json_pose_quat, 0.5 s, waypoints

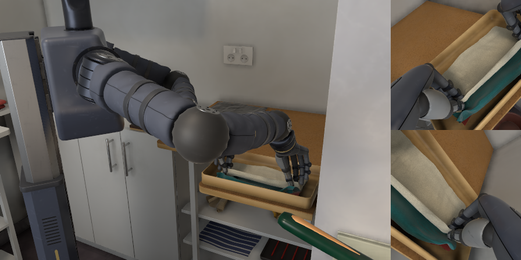R 519 -331 904, 13 -19 -97, 72 69 -4, 0, tips 15 42 126, 20 54 127, 4 52 126, -13 47 122, -27 49 109. L 395 -184 904, 4 -22 -97, -93 -35 4, 0, tips 15 -42 125, 21 -53 127, 4 -52 125, -12 -47 122, -28 -49 109. Base. Camera -34 -1060 1421, 33 87 -37, 93 -37 -3
{"right": {"position": [0.519, -0.331, 0.904], "rotation": [0.098, 0.389, 0.914, -0.062], "gripper": 0.000, "thumb": [0.015, 0.042, 0.126], "index": [0.020, 0.054, 0.127], "middle": [0.004, 0.052, 0.126], "ring": [-0.013, 0.047, 0.122], "little": [-0.027, 0.049, 0.109]}, "left": {"position": [0.395, -0.184, 0.904], "rotation": [0.081, 0.819, -0.563, 0.081], "gripper": 0.000, "thumb": [0.015, -0.042, 0.125], "index": [0.021, -0.053, 0.127], "middle": [0.004, -0.052, 0.125], "ring": [-0.012, -0.047, 0.122], "little": [-0.028, -0.049, 0.109]}, "base": [0.000, 0.000, 0.000]}

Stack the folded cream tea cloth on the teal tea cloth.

{"right": {"position": [0.517, -0.333, 0.903], "rotation": [0.098, 0.389, 0.914, -0.064], "thumb": [0.016, 0.050, 0.122], "index": [0.021, 0.048, 0.124], "middle": [0.004, 0.052, 0.124], "ring": [-0.013, 0.053, 0.122], "little": [-0.028, 0.055, 0.110]}, "left": {"position": [0.393, -0.186, 0.904], "rotation": [0.083, 0.819, -0.562, 0.080], "thumb": [0.016, -0.049, 0.122], "index": [0.021, -0.050, 0.125], "middle": [0.004, -0.053, 0.125], "ring": [-0.012, -0.053, 0.122], "little": [-0.028, -0.054, 0.109]}, "base": [0.000, 0.000, -0.001]}
